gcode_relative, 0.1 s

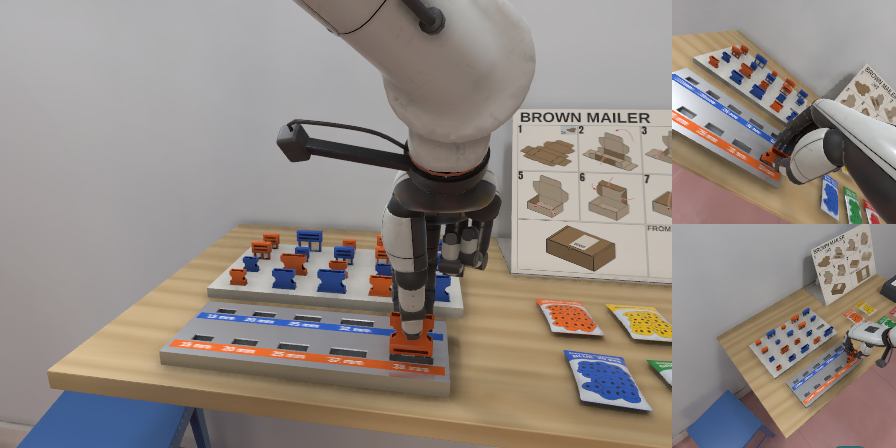R 463 -370 75, 3 -1 -100, 99 -12 3, 8, tips 21 51 176, 34 80 178, 8 81 178, -14 61 79, -31 59 72. Base. Camera 3 -318 318, 95 7 -30, 7 -100 -1

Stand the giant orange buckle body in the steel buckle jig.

G91 G1 X0.6 Y-0.1 Z-1.7 A0.0 B0.0 C0.0 S0.0
